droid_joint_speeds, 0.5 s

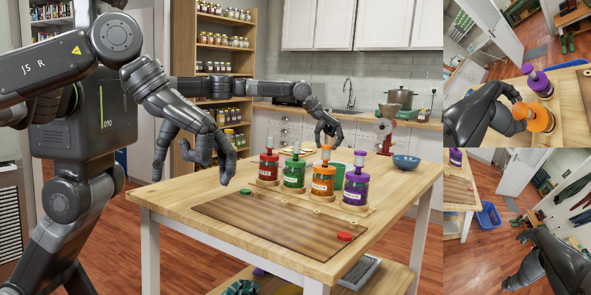R joints 69 81 -46 115 85 -76 18, 417 -363 315, 0 0 -100, 97 26 0, 91, tips 15 -6 124, 24 100 125, 6 100 125, -10 41 66, -21 39 60. L joints 91 49 -91 48 86 -53 7, 650 480 215, 0 0 -100, -99 -12 0, 38, tips 14 -18 125, 25 -71 125, 7 -72 125, -10 -43 56, -22 -41 51. Torso joints 386. Base. Camera 596 -879 480, -24 95 -21, 97 25 3

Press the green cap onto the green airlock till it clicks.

[0.00, 0.01, 0.00, 0.01, 0.00, 0.00, 0.00, 0.05, 0.000, 0.000, 0.000, 0.000, 0.000, 0.000, 0.000, 0.000, 0.000, 0.000, 0.000, 0.000, 0.000, 0.000, 0.000, 0.16, 0.31, 0.05, 0.44, -0.06, -0.20, 0.05, 0.41, 0.002, 0.017, -0.001, -0.002, -0.021, 0.000, -0.002, -0.019, 0.000, 0.000, 0.006, 0.012, 0.002, 0.003, 0.012, 0.000, 0.000, 0.000, 0.000]
